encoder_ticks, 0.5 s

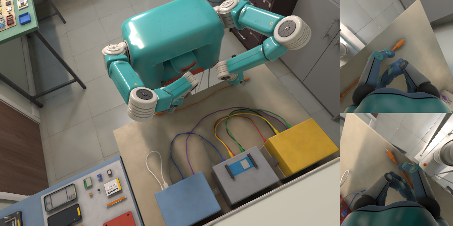R joints 106 19 -102 124 109 -85 36, 217 -136 44, -10 -56 -82, 13 81 -57, 0, tips 0 24 80, 14 0 124, 0 -5 97, -14 0 123. L joints 109 39 -119 140 96 -77 31, 229 269 43, -10 57 -81, -15 80 58, 0, tips 0 -24 80, 13 0 123, 0 5 97, -14 0 123. Torso joints 423. Base. Camera 758 -199 1021, -46 6 -89, 36 92 -13
3250,2263,886,3458,3287,1082,2459,0,0,24,80,14,0,124,0,-5,97,-14,0,123,3291,2494,690,3646,3145,1169,2403,0,0,-24,80,13,0,123,0,5,97,-14,0,123,423,0,0,2048

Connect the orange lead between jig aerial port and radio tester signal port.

3243,2267,877,3470,3275,1091,2470,0,0,24,85,14,0,123,0,-12,85,-14,0,123,3282,2494,682,3652,3128,1175,2414,0,0,-24,85,13,0,123,0,12,85,-14,0,123,423,0,0,2048
